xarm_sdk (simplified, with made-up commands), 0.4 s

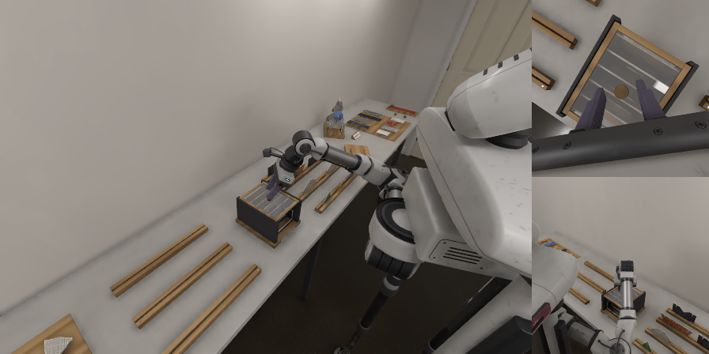R 596 -248 163, 42 14 -90, 33 -94 0, 44. Base. Camera 444 440 753, 19 -78 -60, -96 -26 3
arm.set_servo_cartesian([595.9, -248.2, 163.0, 179.7, -26.1, 19.4])
arm.set_gripper_position(336)
base.move(0.0, 0.0, 0.0)

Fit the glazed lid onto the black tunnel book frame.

arm.set_servo_cartesian([578.5, -252.7, 232.8, 179.7, -26.1, 19.5])
base.move(-0.1, 0.0, 0.0)
